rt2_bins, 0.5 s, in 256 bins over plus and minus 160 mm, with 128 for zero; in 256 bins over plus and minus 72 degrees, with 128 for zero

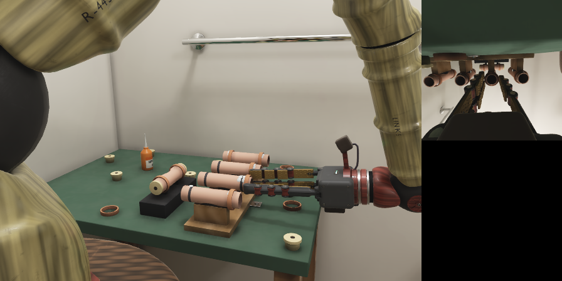R 437 -293 64, 39 92 -10, -92 39 0, 36. Camera -233 -183 336, 97 -3 -26, -4 -100 -2

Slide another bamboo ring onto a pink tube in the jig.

0 130 133 128 128 128 128 204
